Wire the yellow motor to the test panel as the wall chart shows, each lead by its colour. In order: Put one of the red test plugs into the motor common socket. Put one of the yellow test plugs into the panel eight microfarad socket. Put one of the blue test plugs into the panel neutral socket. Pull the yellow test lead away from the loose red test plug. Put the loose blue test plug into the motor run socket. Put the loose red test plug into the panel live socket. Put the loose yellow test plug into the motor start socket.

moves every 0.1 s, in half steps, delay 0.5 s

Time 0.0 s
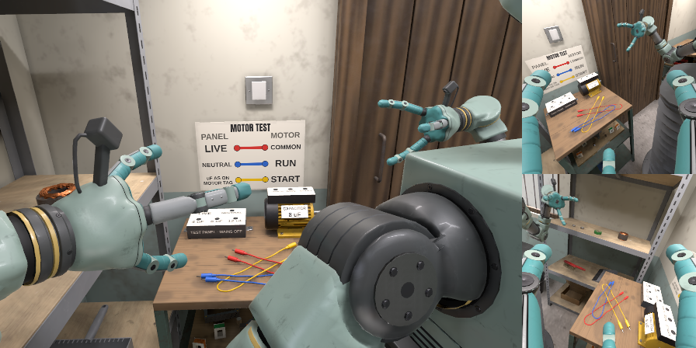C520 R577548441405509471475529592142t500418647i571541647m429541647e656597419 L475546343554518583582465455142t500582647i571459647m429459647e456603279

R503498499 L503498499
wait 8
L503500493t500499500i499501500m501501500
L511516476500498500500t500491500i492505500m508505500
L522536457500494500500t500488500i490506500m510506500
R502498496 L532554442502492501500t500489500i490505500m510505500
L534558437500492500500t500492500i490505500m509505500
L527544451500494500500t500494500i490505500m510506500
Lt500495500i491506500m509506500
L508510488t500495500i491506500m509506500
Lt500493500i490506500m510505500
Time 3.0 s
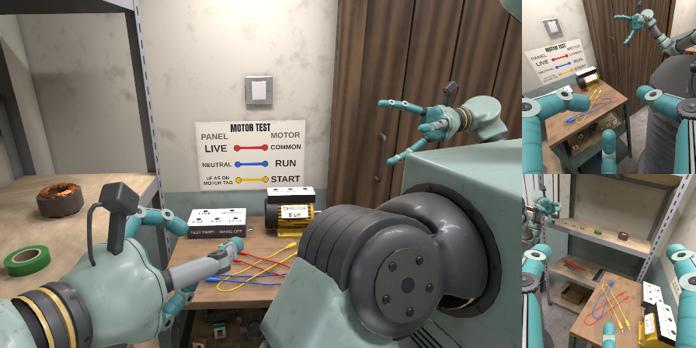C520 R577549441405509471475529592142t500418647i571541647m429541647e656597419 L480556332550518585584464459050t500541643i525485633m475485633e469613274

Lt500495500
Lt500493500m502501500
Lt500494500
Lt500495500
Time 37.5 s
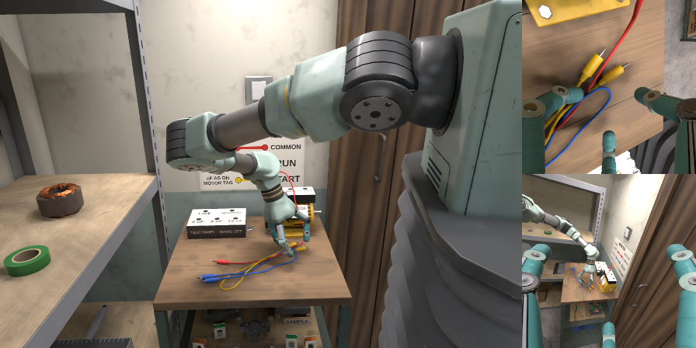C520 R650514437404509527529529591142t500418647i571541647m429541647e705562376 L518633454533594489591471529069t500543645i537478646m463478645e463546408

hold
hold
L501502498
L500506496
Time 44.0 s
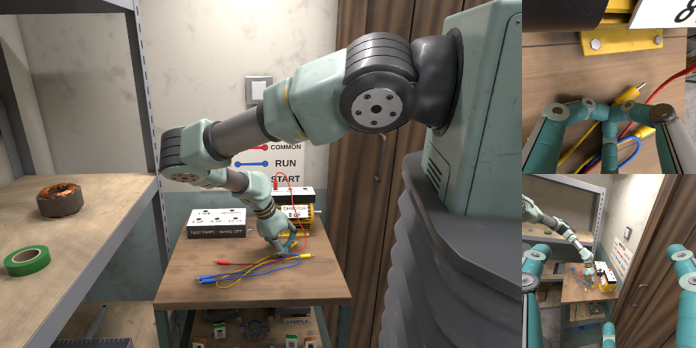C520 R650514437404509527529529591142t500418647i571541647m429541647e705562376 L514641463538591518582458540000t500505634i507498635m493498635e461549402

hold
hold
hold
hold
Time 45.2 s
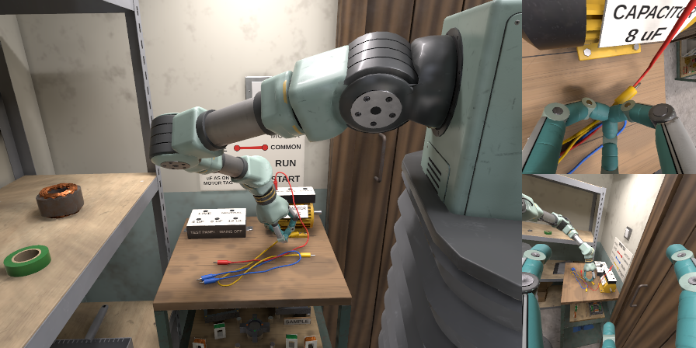C520 R650514437404509527529529591142t500418647i571541647m429541647e705562376 L513629464535592521585460535000t500505634i507498635m493498635e457541401

L450444523532538548500
L447448524529538551500
L446452525526538552500
L444454525525536554500
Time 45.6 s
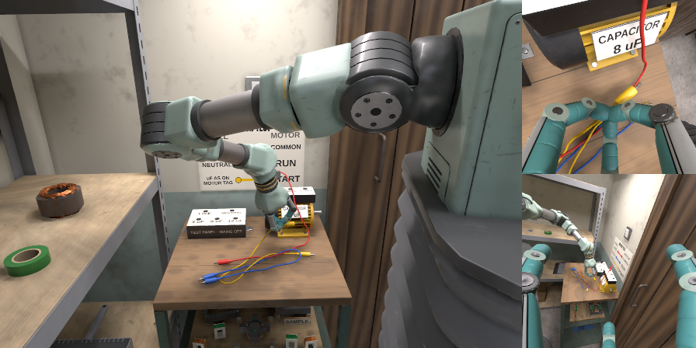C520 R650514437404509527529529591142t500418647i571541647m429541647e705562376 L508620466522593530595473514000t500505634i507498635m493498635e454535399

L443458526523536555500
L442460526522536557500
L441462527519534558500
L441466527518534560500
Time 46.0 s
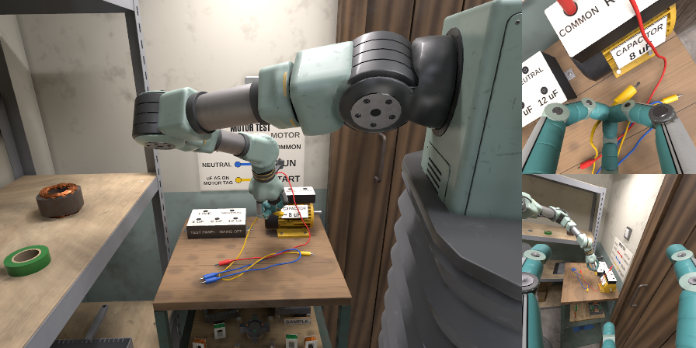C520 R650514437404509527529529591142t500418647i571541647m429541647e705562376 L500612471505590543600498492000t500505634i507498635m493498635e452531398

L441468527516532560500
L438472528516532560500
L437476530513530561500
L435480529512528563500
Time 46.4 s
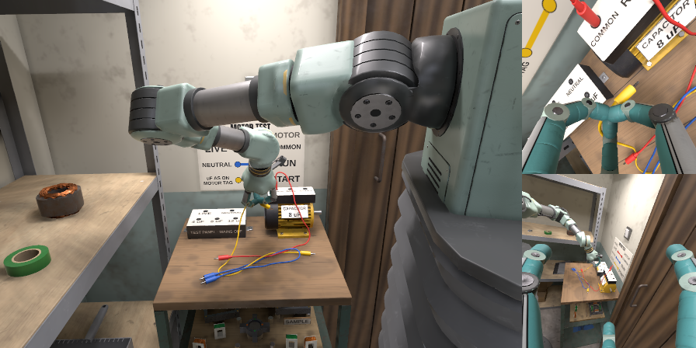C520 R650514437404509527529529591142t500418647i571541647m429541647e705562376 L491606475489583554592528475000t500505634i507498635m493498634e452529397

L435486529510526564500m531516462
L435492529507524565500
L435500529506522567500
L435512529505520564500
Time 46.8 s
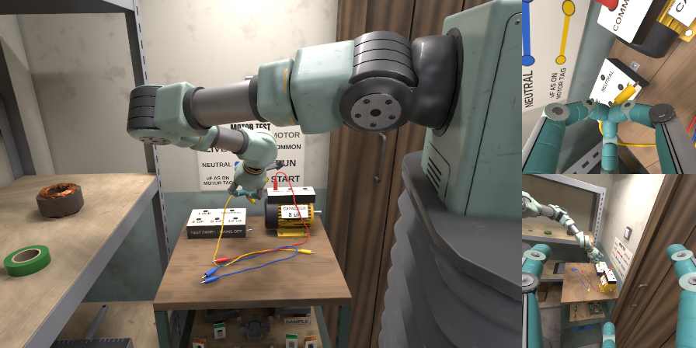C520 R650514437404509527529529591142t500418647i571541647m429541647e705562376 L482602480476574563576554465000t500505634i507498635m493498634e451529396

L439532526503516555500e519540520
L445552523503512541500
L461562517501508525500
L475564510
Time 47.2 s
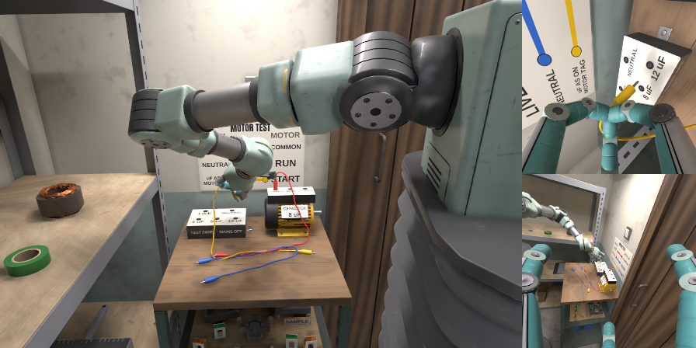C520 R650514437404509527529529591142t500418647i571541647m429541647e705562376 L470600486462558571545579459000t500505634i507498635m493498634e452532397

L489546504
L496526498
hold
hold
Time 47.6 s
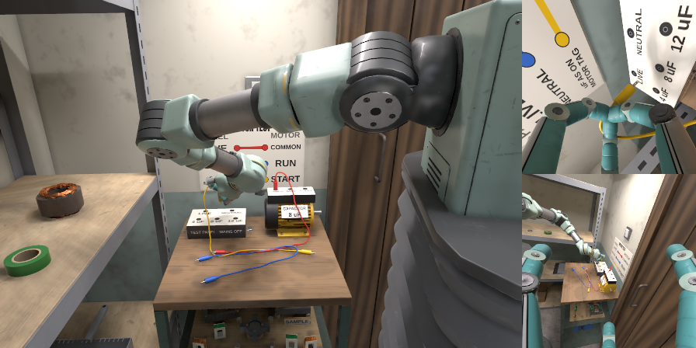C520 R650514437404509527529529591142t500418647i571541647m429541647e705562376 L461606490454546576520589458000t500505634i507498635m493498634e455538399

hold
hold
L502504496495504506500
L503512495490508513500
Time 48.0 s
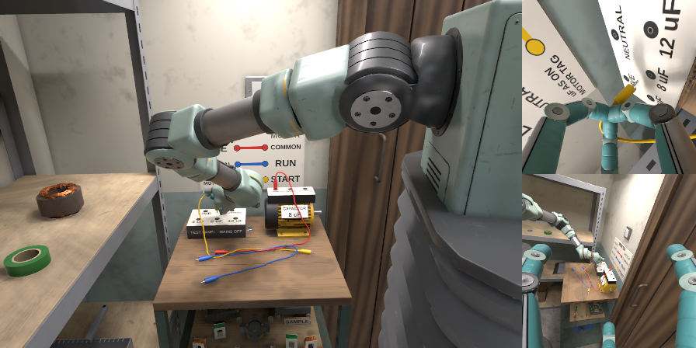C520 R650514437404509527529529591142t500418647i571541647m429541647e705562376 L460612491454545576518589458000t500505634i507498635m493498634e457542400

L503516495
L504518497
L504518497
L502518496
hold
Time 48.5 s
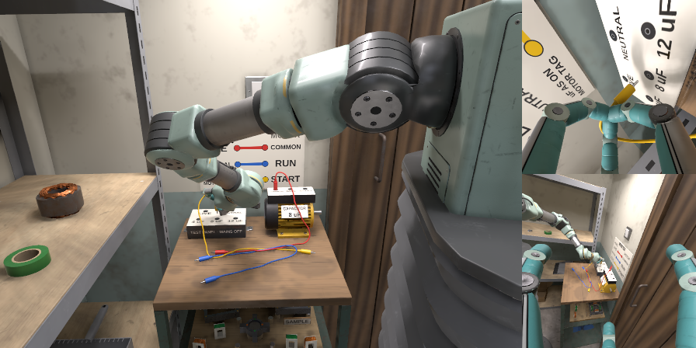C520 R650514437404509527529529591142t500418647i571541647m429541647e705562376 L460613491454545576517589457000t500505634i507498635m493498634e457542400

hold
hold
hold
L501502498493500497500
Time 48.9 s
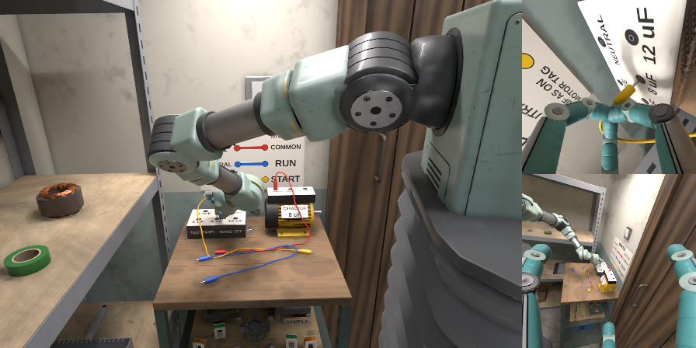C520 R650514437404509527529529591142t500418647i571541647m429541647e705562376 L460616491454546576512588454000t500505634i507498635m493498634e458543401

L501502498486500493500
L500502500477500487500
L500502500471500482500
L498502499466500478500
